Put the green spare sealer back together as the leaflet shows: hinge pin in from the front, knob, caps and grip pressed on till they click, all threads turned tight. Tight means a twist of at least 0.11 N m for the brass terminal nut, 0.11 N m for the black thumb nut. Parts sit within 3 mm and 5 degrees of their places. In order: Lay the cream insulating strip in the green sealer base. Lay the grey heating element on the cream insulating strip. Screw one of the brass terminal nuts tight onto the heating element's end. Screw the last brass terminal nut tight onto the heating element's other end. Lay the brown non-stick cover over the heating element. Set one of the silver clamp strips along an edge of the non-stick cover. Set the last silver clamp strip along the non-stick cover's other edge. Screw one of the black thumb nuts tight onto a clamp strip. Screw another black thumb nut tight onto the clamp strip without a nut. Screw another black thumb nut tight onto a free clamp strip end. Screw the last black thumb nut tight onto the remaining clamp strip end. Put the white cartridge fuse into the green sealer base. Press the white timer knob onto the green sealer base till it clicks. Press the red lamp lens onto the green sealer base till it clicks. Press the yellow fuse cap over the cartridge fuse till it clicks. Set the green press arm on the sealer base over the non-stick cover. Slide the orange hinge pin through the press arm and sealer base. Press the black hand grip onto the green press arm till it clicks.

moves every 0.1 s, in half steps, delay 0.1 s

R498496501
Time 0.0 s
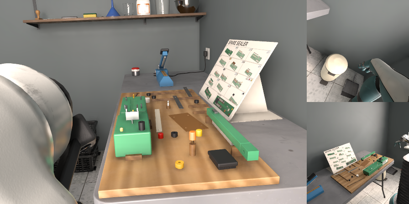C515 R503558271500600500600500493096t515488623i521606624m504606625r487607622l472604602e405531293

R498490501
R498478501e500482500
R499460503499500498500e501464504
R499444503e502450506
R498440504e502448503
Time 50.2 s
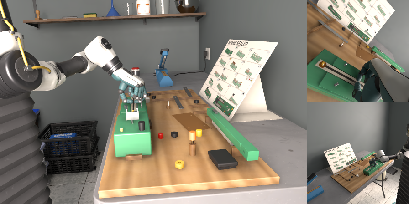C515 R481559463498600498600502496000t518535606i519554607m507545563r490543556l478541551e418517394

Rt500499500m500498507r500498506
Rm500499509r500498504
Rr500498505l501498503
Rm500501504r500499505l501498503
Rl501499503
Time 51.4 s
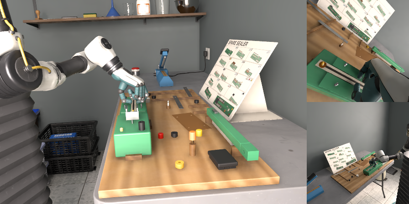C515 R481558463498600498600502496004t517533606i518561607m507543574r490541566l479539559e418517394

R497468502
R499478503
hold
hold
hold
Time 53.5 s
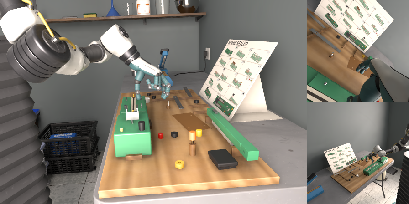C515 R500551459500600498600501507067t515506624i524587626m506589625r490541566l478539559e439506385

R636502471502478499500t500512500i500489500m500488500
R636504471502476499500t500510500i500488500m500488500
R633504474502476499500t500507500i500495500m500489500
R625502474502478499500t500502500i500495500m500495500
R600502479503484498500t500503500m500497500
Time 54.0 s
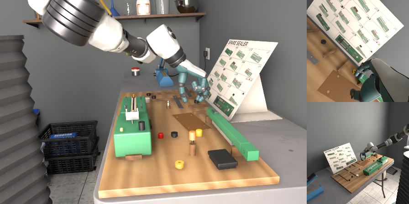C515 R534553452499600499596501527033t515523624i524571626m506571625r490541566l478539559e460487383

R570500485502488496500t500502499i500496499
R534500493t500502500i500499500
R510498498t500503499i500498499m500498499
Rt500499500i500501500m501500500
Rt500499500m500499500
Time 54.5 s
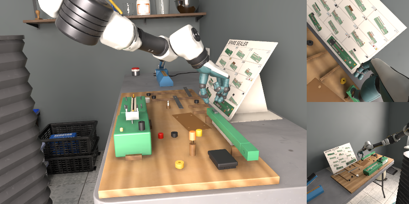C515 R547553450500600500594500533028t515526624i524568625m506569625r490541566l478539559e463487390

Rt500499501m500500501
hold
R497500502
R498514511
R499530520
R499540527
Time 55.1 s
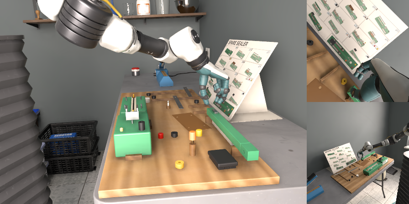C515 R547555451500600500594500533029t515525625i524569625m506569626r490541566l478539559e462489392

R498542528500498500500
R496544519
R498530508500500500500
R498524501
R497522499
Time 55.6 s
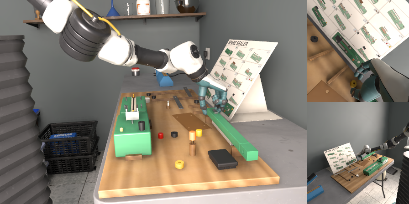C515 R548565456500600500594500534029t515525625i524569625m506569626r490541566l478539559e459497404

R497512499
R497502499
hold
Rt500506500i500496501m500494500
hold
Rt500506500i500495500m500494500
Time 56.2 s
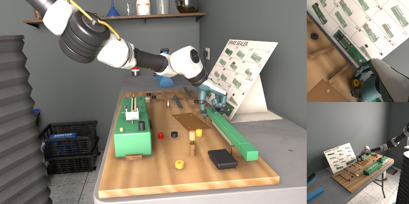C515 R548568456500600500594500534024t515527625i524568626m506566626r490541565l478539559e458498406

Rt500506499i500493499m500494499
Rt500506500i500493500m500494500
Ri500495500m500494500
Rt500501500i500499500m500499500
Rt501505498i499498499m500498498
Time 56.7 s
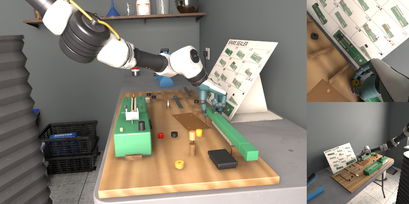C515 R548568456500600500594500534013t515532625i524561626m506560626r490541566l478539559e458498406

Rt501510496i499497498m500496497r500500497l501501498
Rt501513496i499495498m499494497
Rr500500497l501501497
Ri499495499r500500497l501500497
hold
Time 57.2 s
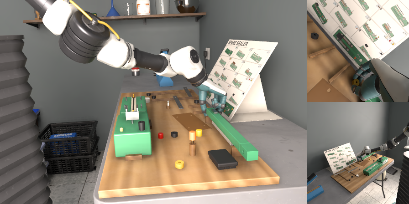C515 R547568455500600500594500534011t515533624i524560625m506559625r490541563l479540557e458498406

Rr500500497l500500498
Rr500500497l500500498
hold
R498486501r500501497l500501498
R496468501500498500500
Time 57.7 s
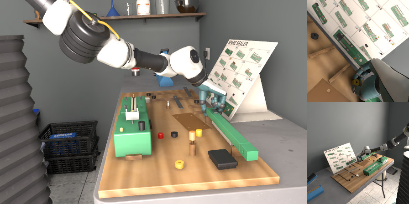C515 R547568455500600500594500534011t515533624i523560625m506559625r490540559l479540554e458498406

R480454509500486500500
R451454524500470500500t500511497r499501499l500501499
R420460539500456500500
R399466548500448500500
R389472555500444500500i499494498r500501499l500501499
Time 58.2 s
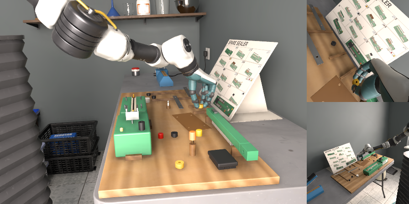C515 R539560460500600500587500550011t515533624i523560626m506559625r490542557l478541552e459494394

R386474557501442502500
R385474558501440502500
R385474558501440502500
R385474558499440503500
R386474557499440503500
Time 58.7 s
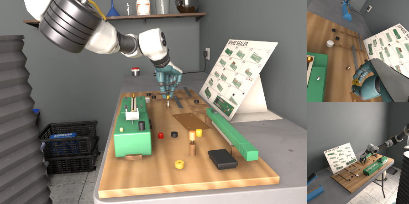C515 R508553474500600500547500588011t515533624i523560625m506559625r490543556l478542551e457490384

R389474557501442502500
R393476557501444502500
R409484548501452502500
R433500537501462502500
R460508523501476502500
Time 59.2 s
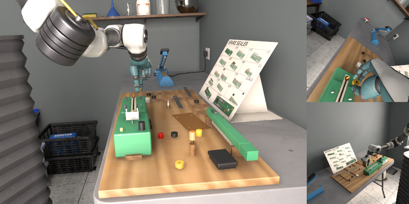C515 R483549487500600500503500600011t515533624i523560625m506559625r490543556l478542551e453497388

R482506510
hold
R498498501500500500500
R498496501t499511496
hold
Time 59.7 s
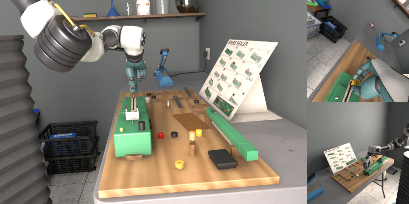C515 R479550488500600500496500600011t515533624i523560625m506559625r490543556l478542551e450501392

R499502503
R499508503
R498510504
R497508502
R498508501
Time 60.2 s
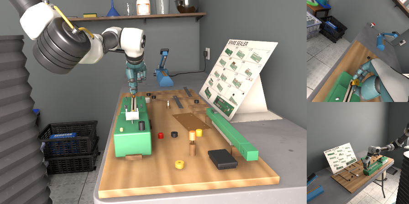C515 R479552489499600500496500600011t514533624i523560625m506559625r490543556l478542551e448502393

R500510500
R498506501
R498502501
hold
Rt502511497
hold
R498498501500506500500t502515495i499493497m500493497
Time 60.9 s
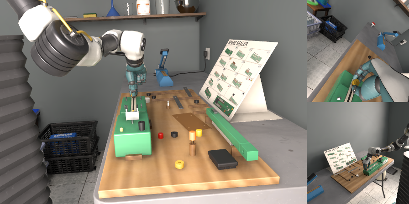C515 R479554489499600500496500600011t514533624i523560625m506559625r490543556l478542551e447504393

R498498501500534500500t503525490i498488495m500488495r500500501l501499501
R498498501500564500500t503526490i498487495
R498498501499582498500t502522492i498490496m500490496
R497496502499590498500t503525490i498488496m500489495r500501499l500500499
R498498504499596498500t503528489i497487495m499487494
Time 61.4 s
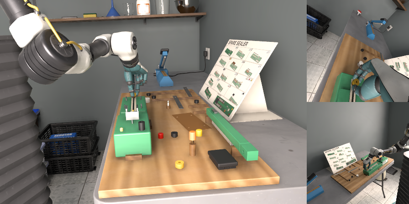C515 R479554489499600500525500597009t514534624i524559625m506558625r490542557l479541552e438510394

R499498503500600500500t504530486i497485494m499486492
R499498503500604500500t504531486m499486493
R499498503499610498500
R499498503497610499500
R501498504497610499500
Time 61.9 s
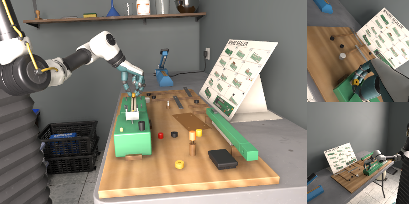C515 R479554489500600501594500535009t514534624i524558625m506558625r490543556l478541551e415521412

R501498504498612501500
R501498504500610500500t503523491i498490496m499490495
R501498504499608498500t501507498i499497499m500497499
R499496503497588499500t501499500i500502500m500501500
R499496503498510501500t502497500i500504500m500503500
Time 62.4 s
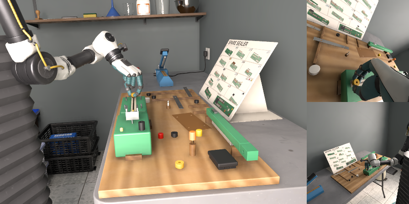C515 R479554489501600501583500444010t512533624i524558624m506559625r490543556l478541551e413518437

R500496500498430501500t502495500i500506500m500505499
R498496497498386501500t503494500i500507500m500506499r500499502l500499501
R495494496498376501500t502496500i500504501r500498506l501498505
R496496498500374500500t501499500m500502500r500498504l500499504
R497496499502374499500r500498507l501499506
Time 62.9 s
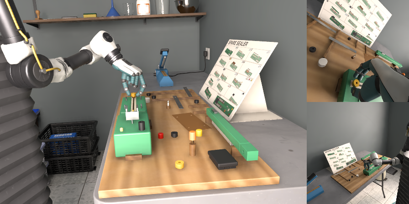C515 R479554489500600500599500488024t515527624i524565625m507566625r490542558l478540552e411521426

R500498500502376499500i499500500m500499501
R498496501500380500500r500499505l501499504
R498498501501388502500l500500502
R496496501501394502500
R497498499501400502500
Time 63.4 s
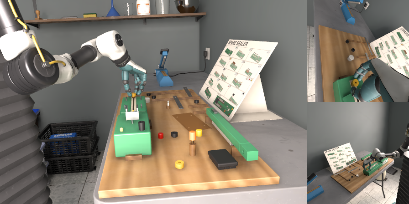C515 R479554489501600499559500580023t515527624i523566625m507566626r490540566l479539559e428515399

R498498501501404502500t500504500i500495500m500494500
R500498500499408503500
R498494501499416503500t500504500i500495500m500494499
R498494501501444502500t500504500i500497500m500494499
R498496501502476503500i500499500m500499500
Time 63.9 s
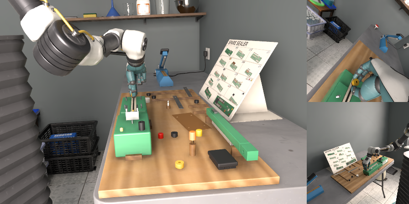C515 R479554489501600499489501599016t515530624i524562626m507561626r490540566l479539559e449503395

R499496498501494502500t500504499i500497499m500498499
Rt501516495i499491497m499493497r500501498l500500498
Rt503527489i498485494m499487493r500500497
Rt503529487i497484494m499485492l501500497
R498496501500504500500t502523491i497487495m499487494r500500497
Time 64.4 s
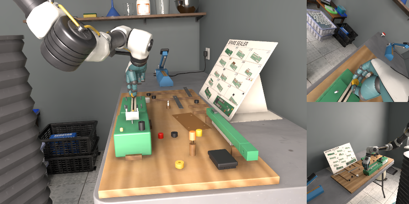C515 R479554489500600500472500596010t516534624i524560625m506558625r490540564l478539558e451502396

R497496502500530500500t501520492i497488496m499489495r500500497l501501498
R497496502500560500500l501501498
R498498501500582500500m500491496r500500497l500500498
R498498501500590500500t502524490i497487495m500489495l500500498
R498496501499596498500t503527488i497486494m500488494r500500497l500500498
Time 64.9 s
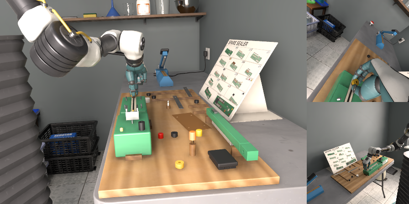C515 R479554489500600500499500600009t515534624i524559625m505557625r490540561l479540555e445505393

R498496501499602498500t504530487i497484494m500486493l500501498
R499498503499608498500r499501498l500501498
R499498503499614498500
R499498503499618498500l500501499
R498498504497622499500r500501499
